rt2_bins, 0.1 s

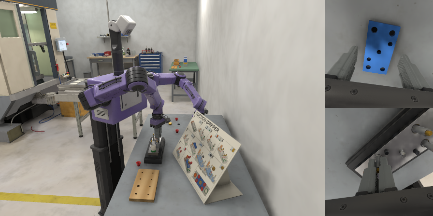R 272 59 90, 0 0 -100, -10 -99 0, 9. L 443 308 40, 0 0 -100, 92 -38 0, 76. Base. Camera 887 -926 689, -48 81 -34, 86 50 -2

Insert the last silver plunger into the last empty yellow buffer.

0 128 128 128 128 128 128 255 128 128 122 128 128 128 50 128 128 128
